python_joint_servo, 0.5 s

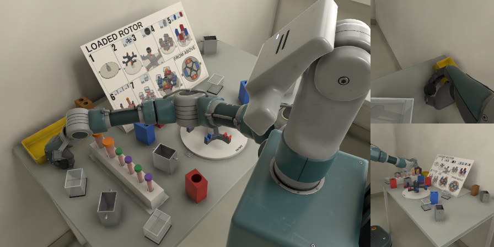R joints 66 18 -70 62 46 -56 32, 720 -22 800, 0 0 -100, 97 24 0, 31, tips 15 24 125, 24 70 125, 6 69 125, -10 40 66, -22 39 60. Torso joints 641. Base. Camera 74 310 1583, 34 -62 -71, -88 -48 -1
arm.servo_j([1.147, 0.314, -1.226, 1.078, 0.795, -0.982, 0.564])
arm.gripper.move(0.031)
arm.move_thumb(0.015, 0.024, 0.125)
arm.move_index(0.024, 0.070, 0.125)
arm.move_middle(0.006, 0.069, 0.125)
arm.move_ring(-0.010, 0.040, 0.066)
arm.move_little(-0.022, 0.039, 0.060)
torso.move(0.641)
base.move(0.000, 0.000, 0.000)

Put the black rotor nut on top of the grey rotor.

arm.servo_j([1.169, 0.331, -1.212, 1.112, 0.828, -1.012, 0.530])
arm.gripper.move(0.012)
arm.move_thumb(0.017, 0.044, 0.119)
arm.move_index(0.023, 0.062, 0.123)
arm.move_middle(0.006, 0.061, 0.122)
arm.move_ring(-0.010, 0.040, 0.063)
arm.move_little(-0.021, 0.039, 0.058)
